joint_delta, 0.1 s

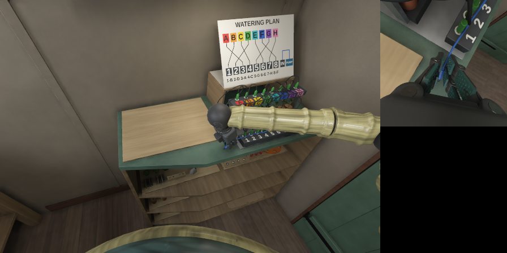R joints 88 32 81 117 66 99 133, 667 -66 906, 29 -31 -91, -73 -68 0, 10. Torso joints 658. Base. Camera 130 16 1510, 70 14 -70, 20 -98 0

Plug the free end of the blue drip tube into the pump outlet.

R526505502525501515500490 B500500500
